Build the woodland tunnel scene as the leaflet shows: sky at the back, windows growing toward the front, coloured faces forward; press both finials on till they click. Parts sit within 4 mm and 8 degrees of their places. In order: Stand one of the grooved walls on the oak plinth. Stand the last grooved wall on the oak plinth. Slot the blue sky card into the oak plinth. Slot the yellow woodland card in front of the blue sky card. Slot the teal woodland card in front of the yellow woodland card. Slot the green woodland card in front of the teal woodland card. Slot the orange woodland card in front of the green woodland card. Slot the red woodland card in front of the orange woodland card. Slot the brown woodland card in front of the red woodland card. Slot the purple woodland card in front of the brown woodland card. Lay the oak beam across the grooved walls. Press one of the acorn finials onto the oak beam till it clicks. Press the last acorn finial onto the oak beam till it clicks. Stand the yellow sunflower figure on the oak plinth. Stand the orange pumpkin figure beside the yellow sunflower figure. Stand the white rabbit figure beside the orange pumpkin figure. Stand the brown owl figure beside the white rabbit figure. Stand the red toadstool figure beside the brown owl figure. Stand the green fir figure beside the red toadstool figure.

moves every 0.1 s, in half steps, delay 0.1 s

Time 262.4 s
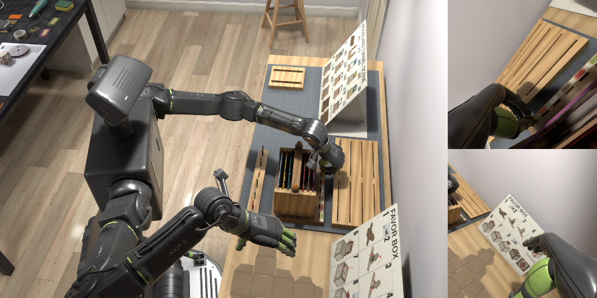C547 R509736391500600499600500507096t515488623i521606624m504606625r487607622l472604602e425703344 L570811507482594528406475522000t515461625i524445625m506447625r490459560l478460555e490761540

L496498505494498505500
L497498508491496508500
L497500510490496510500
L498500509491496508500
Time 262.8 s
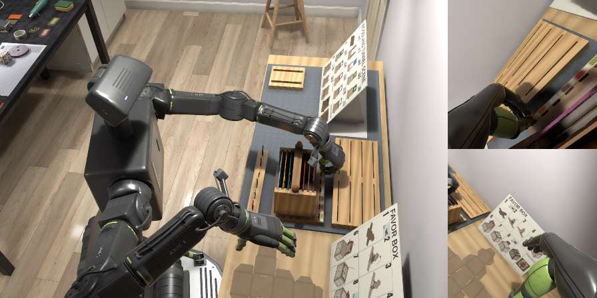C547 R509736391500600499600500507096t515488623i521606624m504606625r487607622l472604602e425703344 L569812508476594522407471522000t515461625i524445625m506447625r490459560l478460555e491760540

L498500509493496510500
L497500508492496511500
L496500509490496510500
L496502512490496510500
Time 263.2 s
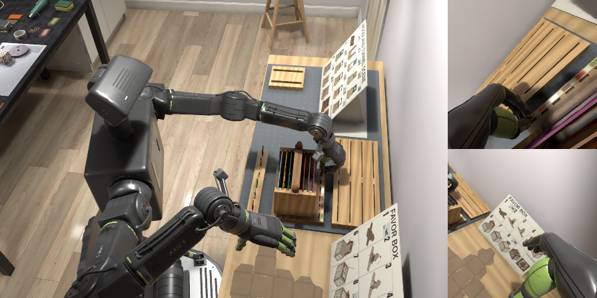C547 R509736391500600499600500507096t515488623i521606624m504606625r487607622l472604602e425703344 L569812509468594515408466521000t515461625i524446625m506447625r490459560l478460555e492758537

L494504511492496511500
L494506508493496512500
L496506509493496512500
L494504508496496509500
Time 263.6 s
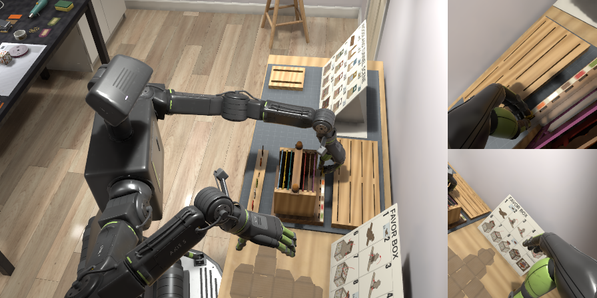C547 R509736391500600499600500507096t515488623i521606624m504606625r487607622l472604602e425703344 L568813511461591510411459521000t515461625i524445625m506447625r490459560l478460555e493755532

hold
L495498504499500502500
hold
hold
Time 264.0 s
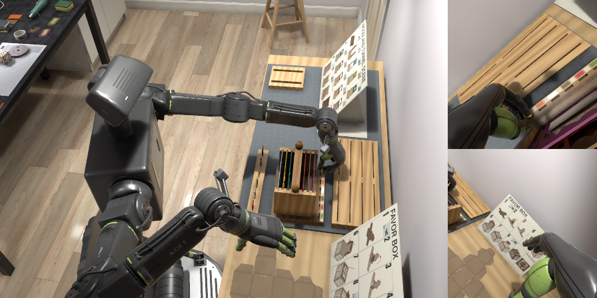C547 R509736391500600499600500507096t515488623i521606624m504606625r487607622l472604602e425703344 L568814511457590507412457521001t515462625i524446625m506446625r490459560l478460555e494754530

hold
Lt500496499i500501500m500501500
Lt500501500i500501500m500500501
Lt500502500i500498500m500498500
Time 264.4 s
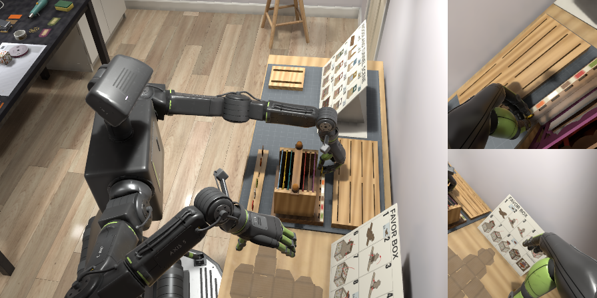C547 R509736391500600499600500507096t515488623i521606624m504606625r487607622l472604602e425703344 L568814511458590507412457521002t515463625i524445626m506446626r490459560l478460555e494754530

Lt500503500i500496500m500496500
hold
L496498502i500499500m500498500r500500501
Lr500500502l500500502
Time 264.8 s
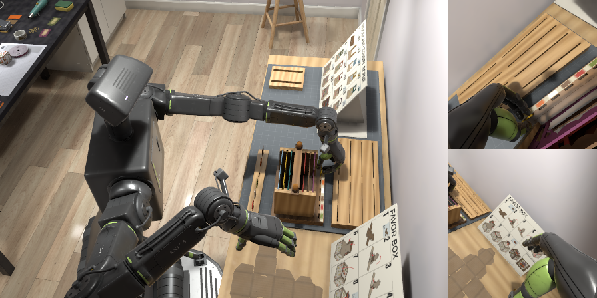C547 R509736391500600499600500507096t515488623i521606624m504606625r487607622l472604602e425703344 L568814511457590507412457521008t515465625i524442625m506442626r490459561l478460555e494754530

hold
L496484502r500500502
L496458502l500501501
L497426500
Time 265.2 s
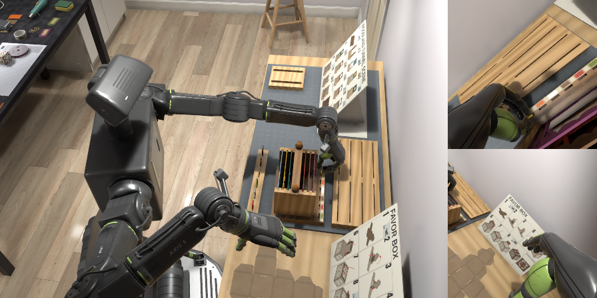C547 R509736391500600499600500507096t515488623i521606624m504606625r487607622l472604602e425703344 L568810511457590508412457521008t515465625i524443625m506442626r490459563l478460557e494753532

L497398500r500501501
L493380502t500499499r500500502l501500501
L485376506498500499500r500500502l501500502
L471392509499500494500t500504500i500495500m500495500
